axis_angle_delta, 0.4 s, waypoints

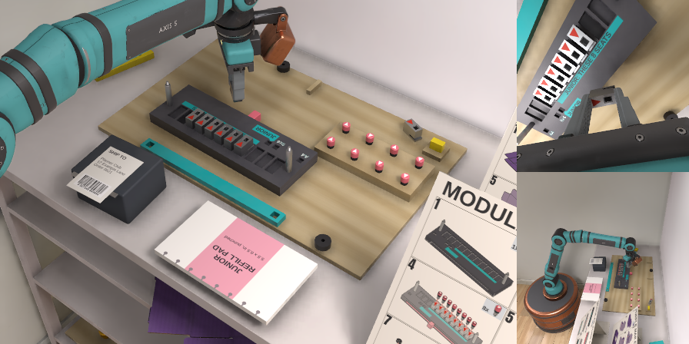R 851 -65 917, 0 0 -100, 70 71 0, 34. Camera -61 -721 1820, 59 39 -71, 55 -84 -1

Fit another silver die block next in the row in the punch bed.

position: -5.9 6.7 -0.1; rotation: 0.00 0.00 -1.00 44.6; gripper: 2.6
